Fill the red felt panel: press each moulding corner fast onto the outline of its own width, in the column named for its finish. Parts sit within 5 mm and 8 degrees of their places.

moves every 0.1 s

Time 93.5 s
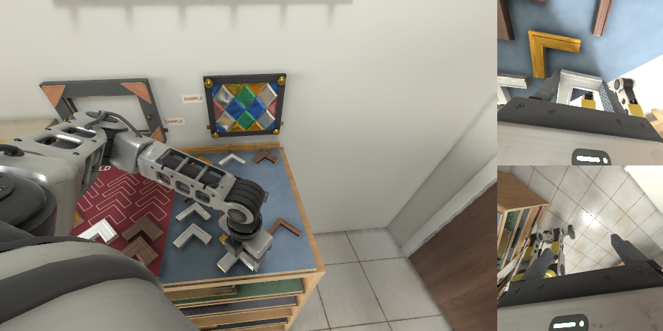C543 R612547226500600500582500443110e602505156 L499627311500600500575500434071e433555332 E535543

L488472504
L478470507
L466477511
L456487515
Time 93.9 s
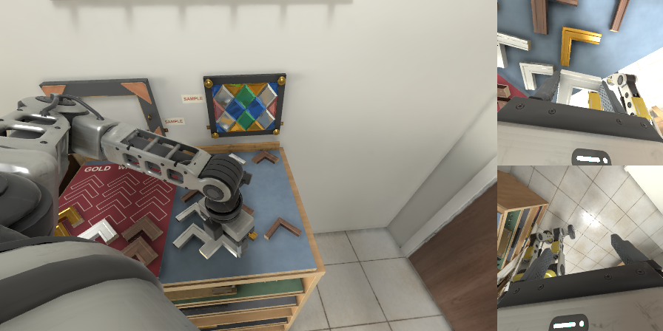C543 R612548226500600500582500443110e602505156 L488616314500600500575500434071e421546329 E535543

L451495516499499500500
L449499516
L449500517
L449500516
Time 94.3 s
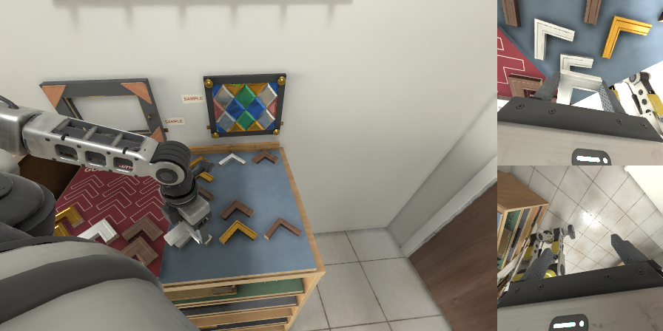C543 R612547226500600500582500443110e602505156 L466615322500600499576499435071e401534315 E535543

L449500516
L449501516501499500500e478478464
L449501517e483482466
L450500517e487483470
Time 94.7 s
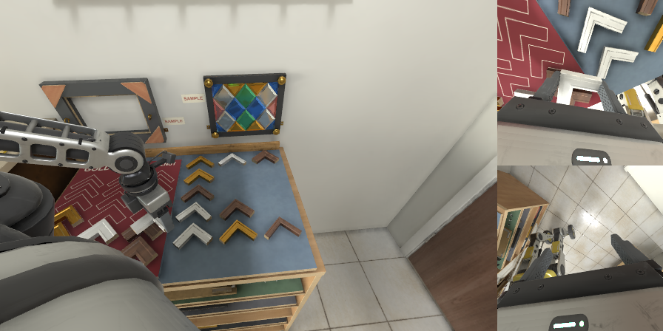C543 R612547226500600500582500443110e602505156 L443615329501600500577500436071e391523299 E535543

L450499516500500501500e491485475
L449500516e494488480
L449500516e495491482
L451501516500499500500
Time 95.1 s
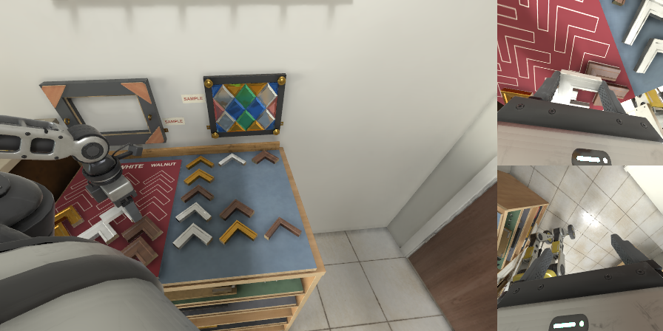C543 R612547226500600500582500443110e602505156 L424615335500600500577500436071e388518289 E535543

L456504515
L463508512
L475511508
L485512505
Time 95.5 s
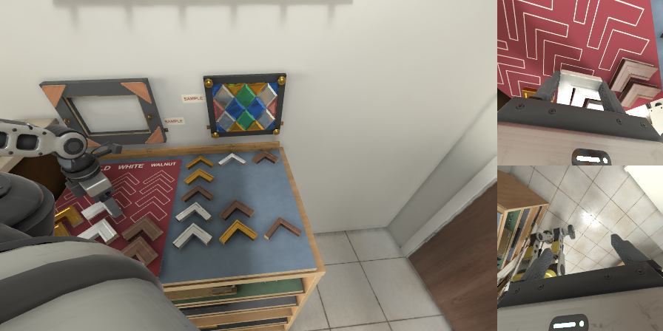C543 R612547226500600500582500443110e602505156 L408618340500600500577500437071e387518288 E535543

L493509503
L497505501
L500502500
hold
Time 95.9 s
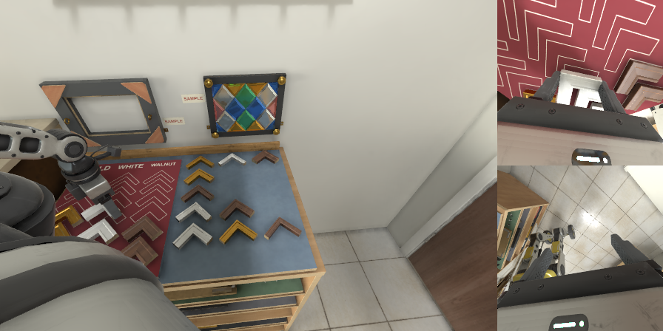C543 R612547226500600500582500443110e602505156 L406621341500600500577500437071e388518290 E535543

hold
L500500500
L500501500
L500507500
L501512500
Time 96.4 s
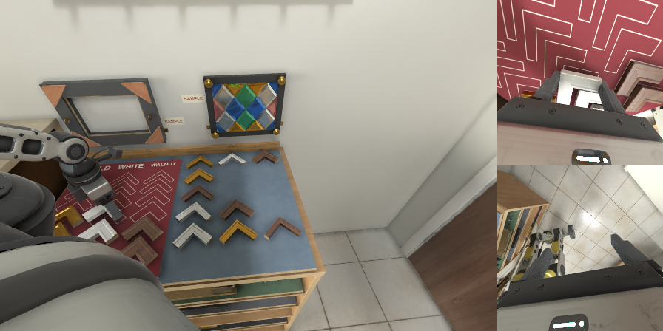C543 R612547226500600500582500443110e602505156 L406623341500600500577500437071e388519290 E535543

L501513500500501500500
L500510499500501500511
L500505500
hold
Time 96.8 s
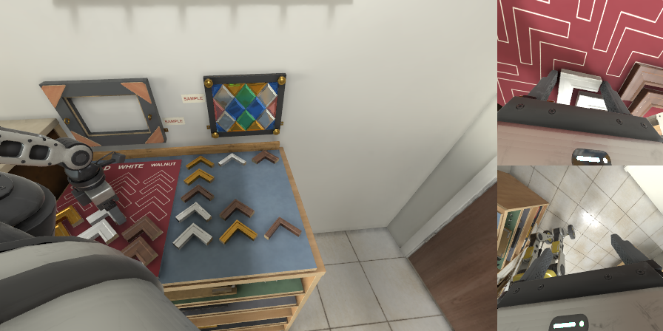C543 R612547226500600500582500443110e602505156 L406627341500600500577500436082e389520293 E535543

L500500500
L500499499
L499492500
L499485500500499500500
L500488500
